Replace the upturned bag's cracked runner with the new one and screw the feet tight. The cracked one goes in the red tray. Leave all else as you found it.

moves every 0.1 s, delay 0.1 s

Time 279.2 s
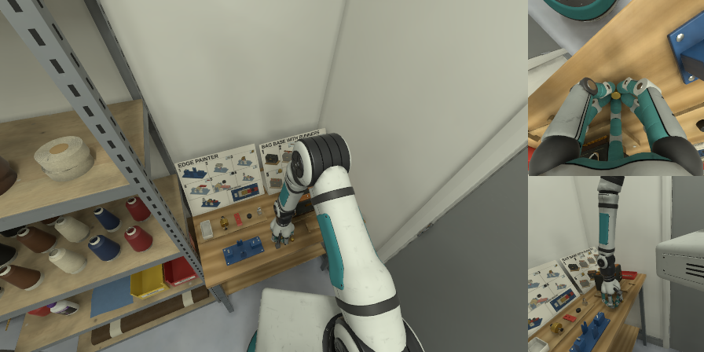C548 R523734364500600500462500592016t500484647i515495647m509513647r490513647l485495646e533575330

hold
hold
hold
hold
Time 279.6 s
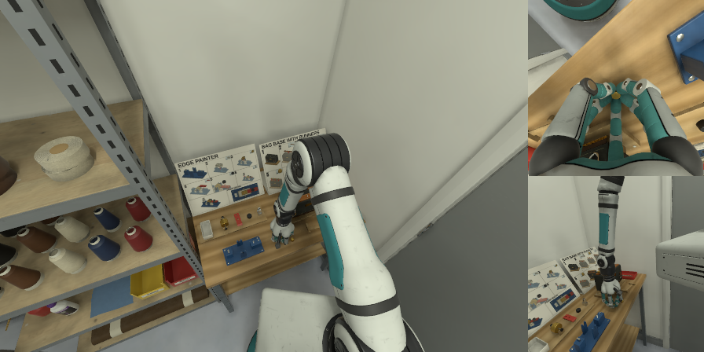C548 R523734364500600500462500592013t500486646i514495646m509512646r491512646l486495645e533575330

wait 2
R501494499
R501487499
R501477499
R501467499
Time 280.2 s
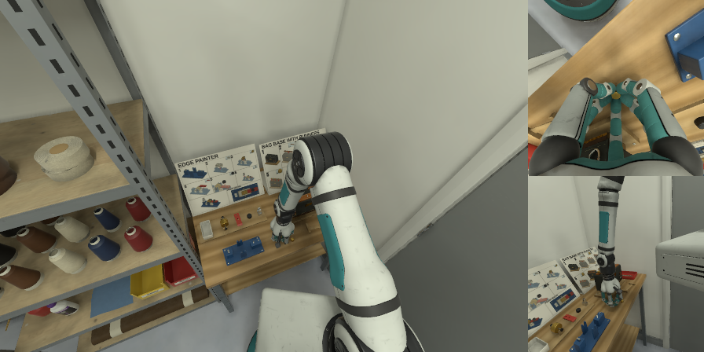C548 R523731364500600500462500592013t500486646i514495646m509512646r491512646l486495645e533573329

R501456499
R501450499
R501451499500497500500
R501454499500492500500
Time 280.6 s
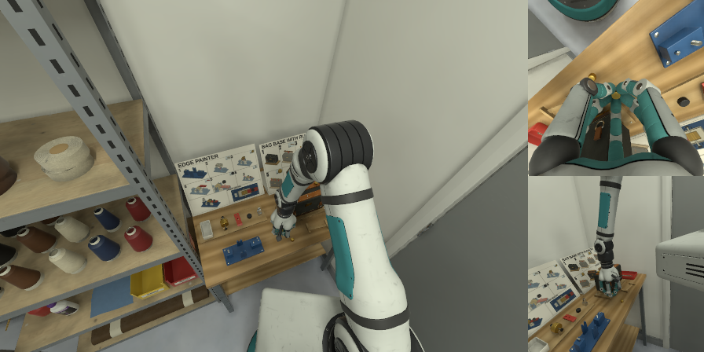C548 R523714364500600500462500592013t500486646i514495646m509512646r491512646l486495645e536560319

R502457500500476500500
R503460503499460500500
R508466508499454500500
R514473514500454500500
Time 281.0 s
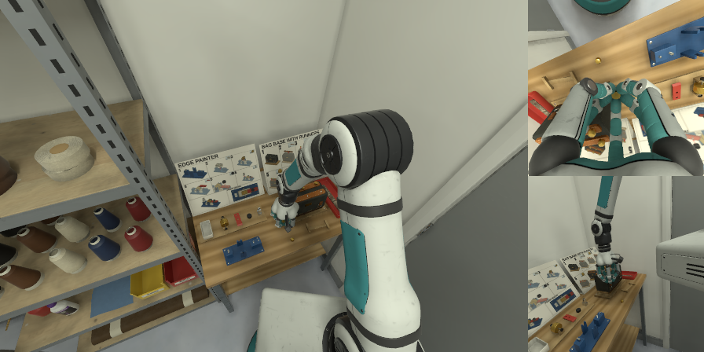C548 R524695365500600500432500574013t500486646i514495646m509512646r491512646l486495645e540549308

R519482519500454500500
R521490522500454500500
R522495523500455500500
R523498524500456499500
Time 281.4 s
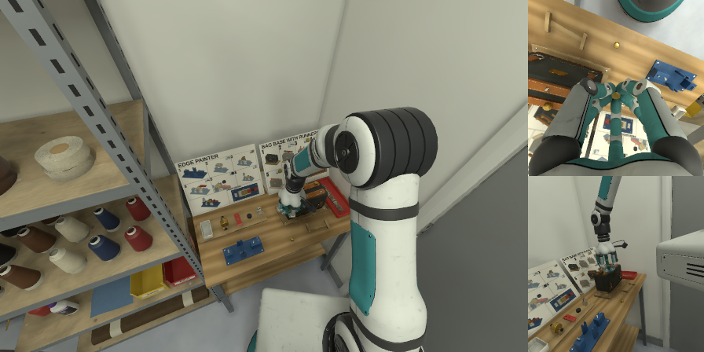C548 R531687373499600500401499513013t500486646i514495646m509512646r491512646l486495645e544547307

R523499524500455499500
R523499524501454500500
R524499524501454500500i495502497m496496497r503494496l504501498
R525500524500454500500
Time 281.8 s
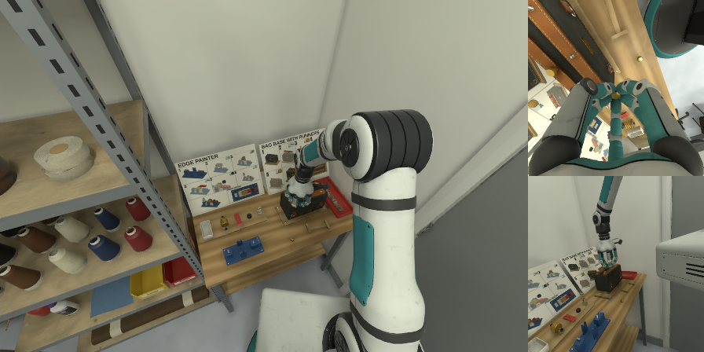C548 R540686384500600500415500448013t500486646i514495646m509512646r491512646l486495645e548551313

R525500526500453500500
R523503524501460500500
R520510520501475500500
R515513514501487500500
